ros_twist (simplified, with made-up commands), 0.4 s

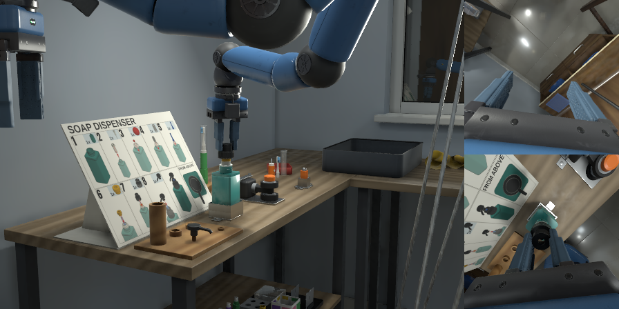R 376 -647 190, 3 -9 -100, -94 -34 0, 29. L 632 93 333, 0 0 -100, 0 100 0, 94. Base. Camera 383 767 386, -2 -99 -15, -100 2 0

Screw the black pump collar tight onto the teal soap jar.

right_twist: {linear: {x: -0.001, y: -0.001, z: -0.033}, angular: {x: 0.00, y: 0.00, z: 0.00}}
right_gripper: {position: 0.023}
left_twist: {linear: {x: 0.000, y: 0.000, z: 0.000}, angular: {x: 0.00, y: 0.00, z: 0.00}}
left_gripper: {position: 0.094}
cmd_vel: {linear: {x: 0.000, y: 0.000}, angular: {z: 0.000}}
